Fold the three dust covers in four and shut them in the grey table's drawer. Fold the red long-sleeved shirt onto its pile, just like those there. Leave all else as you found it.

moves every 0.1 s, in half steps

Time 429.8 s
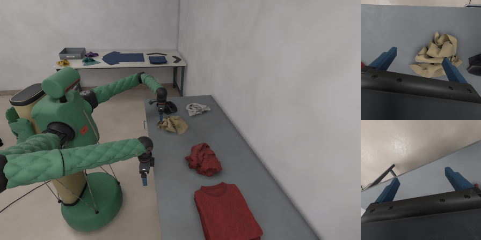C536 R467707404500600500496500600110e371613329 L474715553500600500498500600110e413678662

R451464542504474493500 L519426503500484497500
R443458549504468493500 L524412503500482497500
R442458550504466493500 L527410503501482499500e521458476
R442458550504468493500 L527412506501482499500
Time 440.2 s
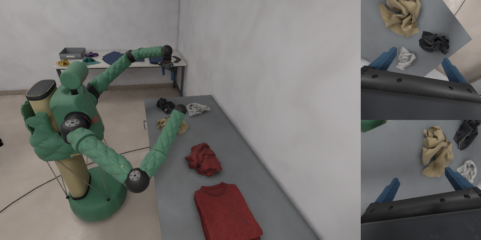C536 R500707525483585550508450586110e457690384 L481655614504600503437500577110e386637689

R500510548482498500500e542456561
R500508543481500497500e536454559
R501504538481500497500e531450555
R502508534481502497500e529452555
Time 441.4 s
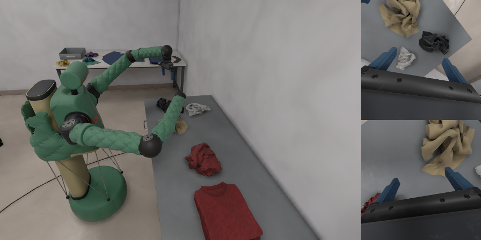C536 R504711542491598516509485598110e470659412 L481655614504600503437500577110e386637689

R507498504487504494500e508472536
R507496504488502495500e508472539
R506494503490502493500e505472534
R506494503490502493500
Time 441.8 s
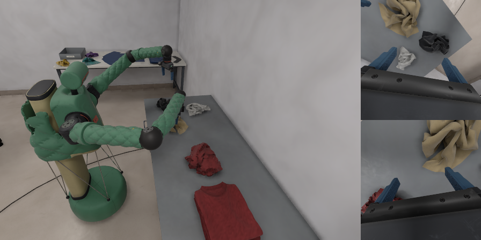C536 R505711543495600508510492599110e470652417 L481655614504600503437500577110e386637689

R506496500491504495500e505478531
R507496498493504496500
R507494498493502496500e504484525
R504496498494502497500
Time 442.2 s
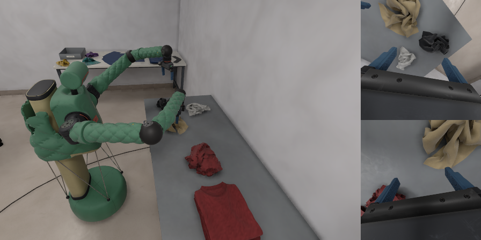C536 R507710543498600502512498599110e470646421 L481655614504600503437500577110e386637689

R503496497496502496500
R501496496e502494515
R500494497497500497500
hold
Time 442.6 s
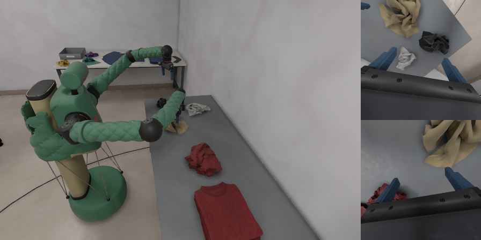C536 R508710543500600500513500599110e469643423 L481655614504600503437500577110e386637689

R499498499
hold
hold
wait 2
R500502500500500500495 L500516497500502500495
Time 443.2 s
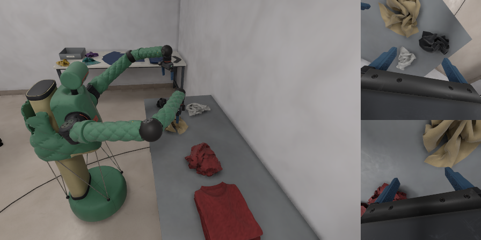C536 R508710543500600500513500599110e469643423 L481655614504600503437500577110e386637689

R502510504500500500486 L504538496500504500486
R505520507 L509568492499504501500
R506526508500500500491 L512584489499506501490e521540503
R506526508 L512594492499506501500e520544505
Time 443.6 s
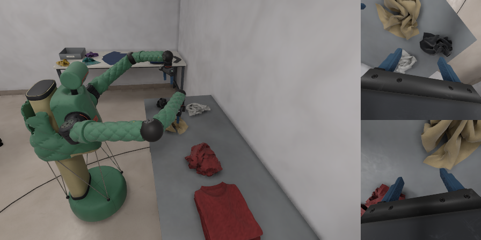C536 R509714545500600500513501599087e470645425 L483667614503600502439500579086e387643691

R505526510501500499492 L512594492500508500491e519540503
R505526510 L511594491500508500500
R505528507500500500490 L511592491499508501490
R506528508 L514594491499506501500
